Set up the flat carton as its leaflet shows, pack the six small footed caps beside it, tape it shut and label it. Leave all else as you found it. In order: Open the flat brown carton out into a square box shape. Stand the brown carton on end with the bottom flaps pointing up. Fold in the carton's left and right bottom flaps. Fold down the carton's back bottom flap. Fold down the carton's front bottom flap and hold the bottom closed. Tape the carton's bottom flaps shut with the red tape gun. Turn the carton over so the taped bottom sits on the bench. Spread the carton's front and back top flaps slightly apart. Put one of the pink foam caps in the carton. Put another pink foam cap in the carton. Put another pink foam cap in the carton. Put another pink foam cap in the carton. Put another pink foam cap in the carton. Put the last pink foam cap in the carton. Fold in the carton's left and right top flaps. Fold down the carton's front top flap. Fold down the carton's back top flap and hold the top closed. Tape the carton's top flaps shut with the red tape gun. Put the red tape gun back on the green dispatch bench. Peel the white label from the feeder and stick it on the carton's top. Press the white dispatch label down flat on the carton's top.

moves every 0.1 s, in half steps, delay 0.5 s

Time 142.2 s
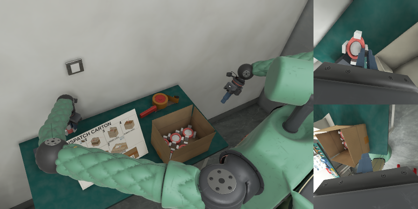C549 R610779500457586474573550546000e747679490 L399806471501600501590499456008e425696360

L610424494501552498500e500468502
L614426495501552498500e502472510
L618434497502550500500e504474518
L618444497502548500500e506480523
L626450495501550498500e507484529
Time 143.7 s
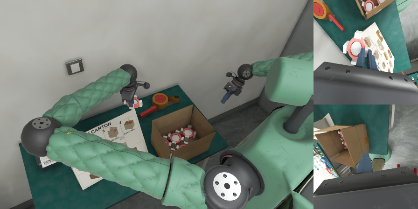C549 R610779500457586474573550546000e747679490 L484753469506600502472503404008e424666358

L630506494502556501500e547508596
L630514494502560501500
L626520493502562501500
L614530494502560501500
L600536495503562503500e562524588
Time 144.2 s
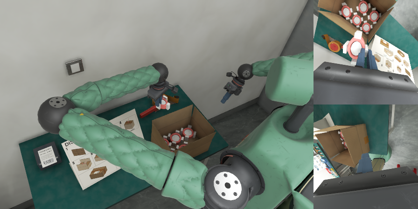C549 R610779500457586474573550546000e746679491 L518751469505600501433504426008e431663377

L583544495503562503500e560522578
L568550494500562502500
L556556495500560502500
L546560495500554502500
L530552497502536501500
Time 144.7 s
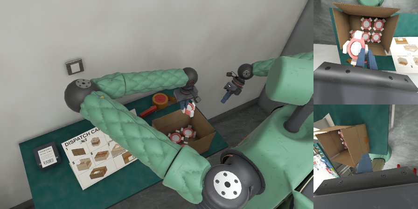C549 R610779500457586474573550546000e746679491 L551757468503600500404503472008e444666401

L514544497502516501500
L501524496
L499508496500502500500
hold
hold
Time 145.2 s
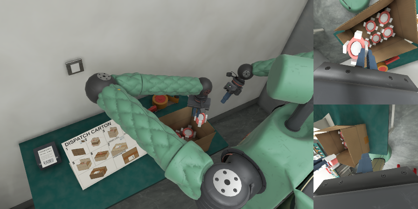C549 R610779500457587474573550546000e746679491 L567772468500600499403500525008e458673417

hold
hold
L499496496
hold
hold
hold
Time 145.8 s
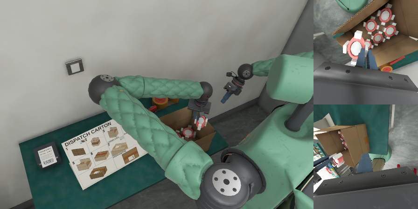C549 R610779500457587474573550546000e746679491 L568777468500600500404500530008e460677419

L501518496
L501544494
L501576494
L500596498
L500612498
L500612498502502500500e523574509
L501608496e525570509
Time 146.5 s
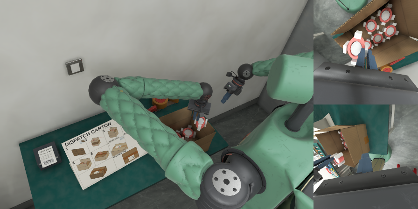C549 R610779500457587474573550546000e746679491 L568779467500600500404500529008e460678419

L501600496
L501590496
L500572498
L497558497
L500550498
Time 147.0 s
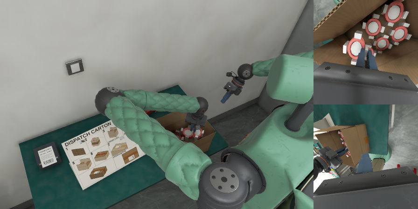C549 R610779500457587474573550546000e746679491 L567806467500600500405500530008e463695421

L500542498
L500534498500500500513
L500520498
hold
L501496496
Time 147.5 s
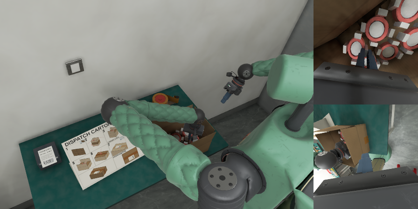C549 R610779500457587474573550546000e746679491 L568827467500600500405500530008e467709421

R499498494 L501490496
R494502485 L500474498
R492506473500502500500 L500454498
R487510464 L500418498
R484512459500502500500 L499388496e483428508
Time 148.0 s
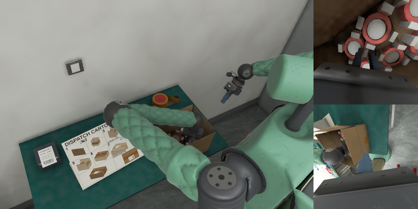C549 R610779500457586474573550546000e746679491 L568834467500600500405500530021e469715420

R482518449500504500500 L499368496
R477524438 L499364496
R476526432500504500500 L499364496500498500500
R474524434502506500500 L497372495500494500505
R475524436 L487396487500478498500
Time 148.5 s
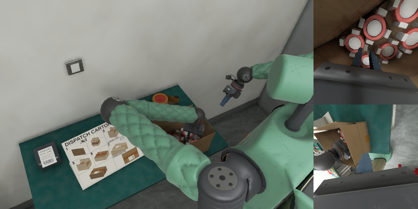C549 R608781495457586474574550545000e745681492 L568821467500600500405500530021e467709420

R475526440500504500500 L478426476499458496511e466470469
R479526454 L465454467499440494500e456494455
R482524467500502500500 L458474461498428492507e450508444
R485522479 L455486457498424490500
R488520484 L457486459496422491506
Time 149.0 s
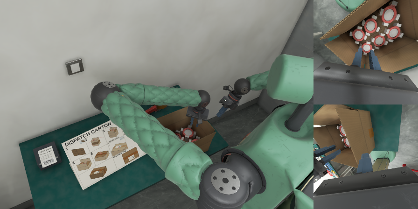C549 R602788480456587476576550542000e742689494 L567787467500600501404500527024e460686419

R494512491 L458486461496420491500
L458488461496420493507
L460490462494422493500
L463492464492422492506
L463496466491422490500e465524430
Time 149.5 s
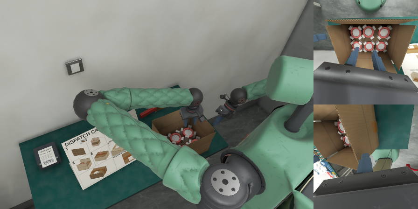C549 R597795471456587477576550541000e738701496 L557778458507600501405507468045e448684406

L463498466491420490507e469522431
L465498467492424492500
L468500469491424490506
L471500472489424490500
L471502474489422490507
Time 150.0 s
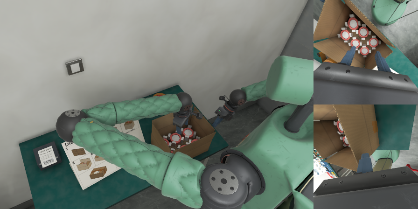C549 R596796470456586477576550541000e737703496 L546775449513599503451509413058e436690387

L476506475489424488500e489528445
L478506478487424489506
L479508482487422489500
L482510484487422487507
L486512485485422487500
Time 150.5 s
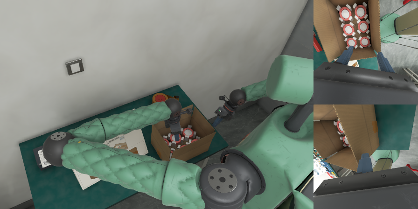C549 R596796470456586477576550541000e737702496 L538776441519598506521502402078e428697367

L491512488485426487506e498528466
L494514491485424487500
L497514495484424485507
L501516498484426485500
L504518501484426485506
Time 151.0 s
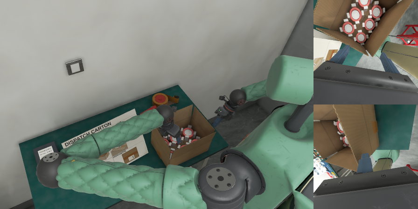C549 R596796470456586477576550541000e737702496 L532778437524597509579486440091e425705352

L507522504484430485500e510536491
L511526504485438487500e512536497
L516530506492460492500
L518532508497482497500
L512520505
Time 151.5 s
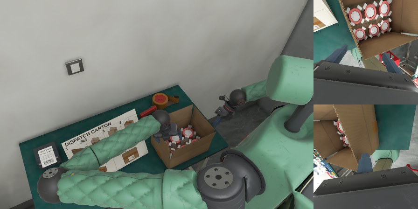C549 R596796470456586477576550541000e737702496 L531783436528595513595470507110e425715343

hold
hold
hold
hold
hold
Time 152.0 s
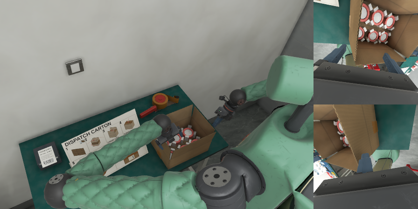C549 R596796470456586477576550541000e737702496 L535791438530594516583466544110e429724342

R498498500
hold
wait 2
R487496491 L515498505
R476496485 L528498512
R472498484499500502500 L530498513
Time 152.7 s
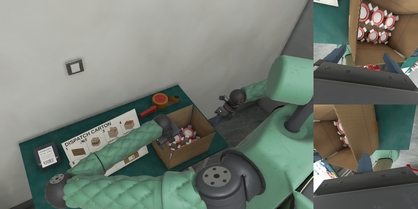C549 R596796471456586477576550541000e737702496 L535791439530594516583466544110e429725342

R474498486497500505500 L526498512
R474498484496500509500 L525500510
R468500479496500511500 L528502512
R463504476495500512500 L532504513e514510540
R461508476493500512500 L534508514
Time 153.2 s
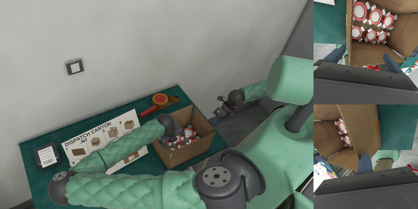C549 R593796469455586476576550541000e735705497 L539791441530594516583466544110e430727345

R461516476493500514500 L537514516
R464522478493500514500 L536520514
R466526477493500514500 L534524514
R468526479493502514500 L531528511
R474528484493502514500e482530500 L527534508
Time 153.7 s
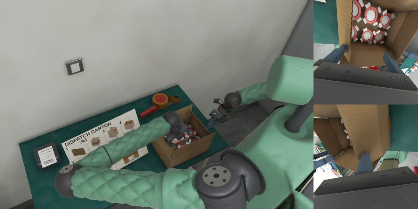C549 R585797465449581473572558538000e732712498 L546792444530594516583466544110e433730353

R478530485493500514500 L524538507
R483532488496500509500 L518538506
R485532489499500504500 L513538503
R490530492 L508534500
R492530492 L504532499e509514504
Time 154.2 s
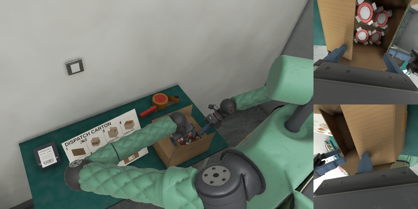C549 R577803461439573468564568534000e728722497 L554798449529594516583467544110e439735362

R494528493 L501530498e507510504
R497522497 L501526496
R509504502 L499522496497500505500
R518484508 L501520496495500512500
R530470513 L501520498487500524500
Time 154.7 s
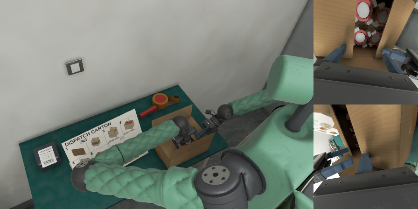C549 R573812459436568466560573532000e725728497 L558808451530594516583466544110e443741364

R537462516500500500500 L504522499481500533500
R544456520 L504522499482500535500
R540452521502500500510 L501520498485500530500e536492576
R509456519503500495509 L499512496490500519500
R474460521505500488524
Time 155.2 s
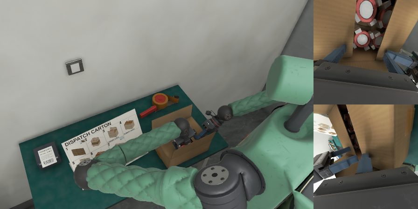C549 R575813460435568466560573532000e725728496 L558814451524596513585473545109e445743367

R437452529511500479500
R415442541516500472534e416550543
R405438549515500470500e391552553
R400438557517500467540e370552558
R398444557520500464540e350550560
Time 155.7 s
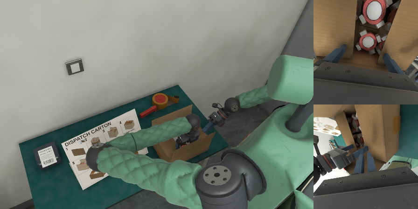C549 R582802466437570467562571533008e732714497 L558818451499600500588501547110e453742385

R398452557522500462540e333542560
R408470553523500460533e328528553
R417484550525500457533
R439510537523500458500
R464534521520500462500
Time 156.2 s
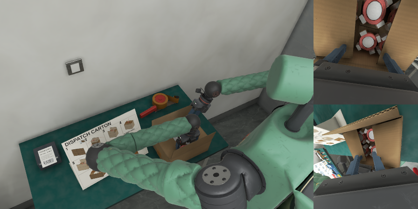C549 R559788479458588477578548541049e710726508 L558818451500600500588500547110e454742385

R489550505513500476500
R501548494
R506532490
hold
hold
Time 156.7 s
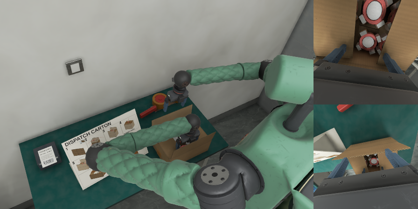C549 R538785492493600496588508547110e668733520 L558818451500600500588500547110e454742385

hold
Le504514489
R500498498 L499502496e510538473
Le515554461
Le519560458
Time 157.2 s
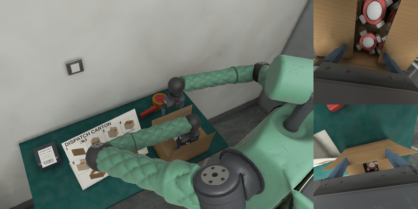C549 R538793492500600500588500547110e660736520 L558818451500600500588500547110e454742385

Le521560458
Le525560459
Le527558459
Le530556460
Le532556460
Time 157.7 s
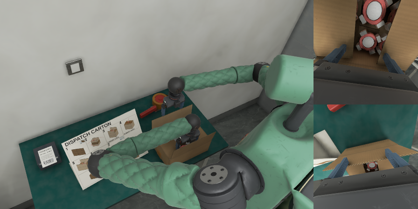C549 R537794492500600500588500547110e660736520 L558818451500600500589500546110e456748381

Le529548464
hold
hold
R503498493
R505500488
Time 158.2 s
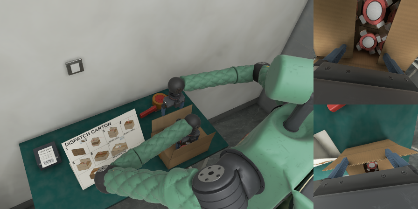C549 R538794492500600500588500547110e661736520 L558818451499600500589501546110e462763371

R509498479497500497500
R511494471493500496500
R516494465486500491500
R519500460478502487500
R519508458472502484500
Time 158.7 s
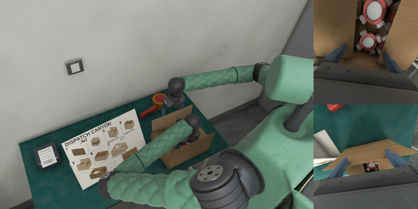C549 R538794492500600500588500547110e661736520 L558818451499600500589501546110e466769367

R521518458470500485500e490516494
R519528460474500488500
R518534463483500490500
R514540466490502494500
R513546470
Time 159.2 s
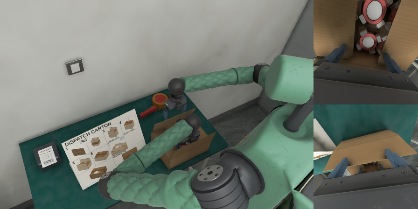C549 R542794484507599488588499547110e661738519 L558818451499600500589501546110e466769367

R511548477500500500500
R508542480
R506538484
R505534488
R503528493
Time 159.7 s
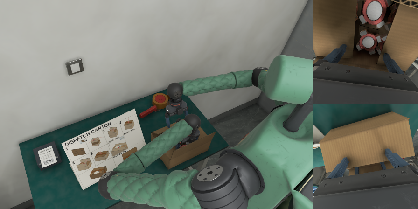C549 R546802476516595471589499546110e661742517 L558818451499600500589501546110e466769367

R501524496
R501518498
R500514498 L501498494
L502478491
L504454491
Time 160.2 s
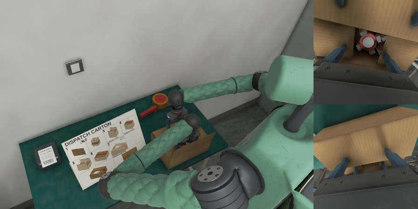C549 R548811472515595471588500547110e662747514 L558818451499600500589501546110e466769367

L508424492502500500500
L516398496504500501491
L526382504509500504500e502472553
L534376513512500507484e510466569
L535376516514500507500e516464576
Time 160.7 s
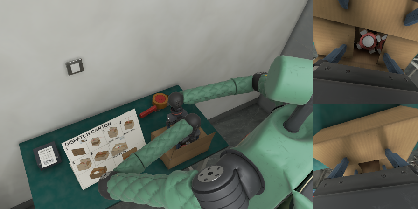C549 R548814472515594471588500547110e662748513 L559815451499600500589500546110e466769367

L537372518514500507493e521464581
L537372516514500507500e526460584
L535374516514500507490e529454586
R500506498505500503500 L536374514516500508500e517422597
R500508498509500504500 L540374511521500511483e501380609
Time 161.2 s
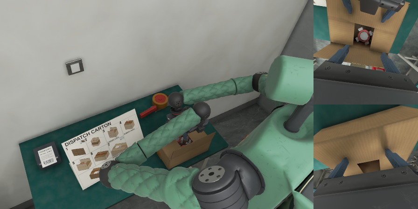C549 R548814472515594471588500547110e662748513 L565788452496600507589500546094e466763377

R500508498514500507500 L539382507526500514500e495350608
R500510498516500508500 L538392503528500516478e499338599
R500510498516500508500 L528436489535500518500e493346574
R500510498512500505500 L514492474540500521484e492360551
R500510498507500503500 L499552461540500519500e490364537
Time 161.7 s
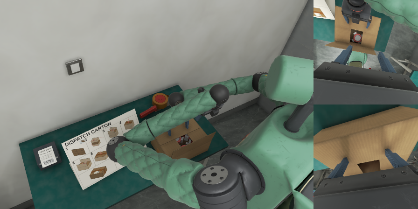C549 R548814472514595473588500547110e662748513 L574755457489597522588500547067e472750400

L485590456533500517492e507364537
L479612456526500514500e530366546
R500508500 L476616458519500510494e544402545
L474618461514500509500e540478530
L472620459512500507492e523542511
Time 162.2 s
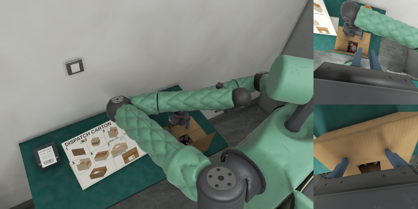C549 R548814472509598484588500547110e664748513 L582740455473582550588500547023e473711424

L472618459512500507500e519572502
L475616463514500507500e523578501
L482596476510500506500e518562500
L489570490505500503500e509542496
L495536497e501516496
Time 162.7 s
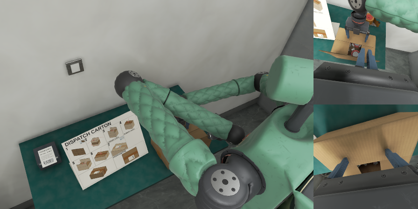C549 R548814472508598484588500547110e664748513 L576770445465566566588500547000e482686436

L499514496
hold
hold
L497496505500498500500
L493496512
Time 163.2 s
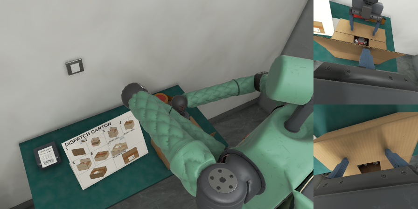C549 R548814472509598484588500547110e664748513 L571794440462558572589500546000e488703437

L488494519
L485494524e480474494
L482498527e480472494
L481502531e482474494
L478508536e480476492
